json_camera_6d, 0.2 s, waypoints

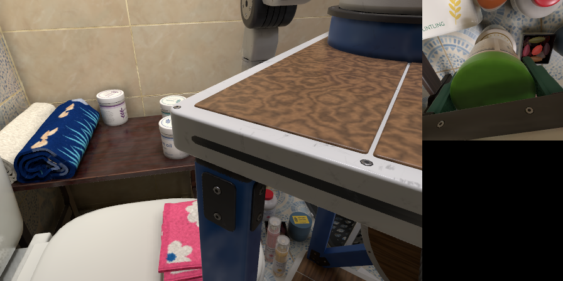R 137 204 1027, 3 86 50, 99 -10 11, 84. Camera 902, -3 -86 -50
{"arm": {"position": [0.137, 0.204, 1.027], "rotation": [-0.144, -0.496, 0.856, 0.989, -0.095, 0.111], "gripper": 0.084}}

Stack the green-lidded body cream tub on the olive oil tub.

{"arm": {"position": [0.136, 0.175, 1.010], "rotation": [-0.144, -0.494, 0.858, 0.989, -0.095, 0.111], "gripper": 0.074}}
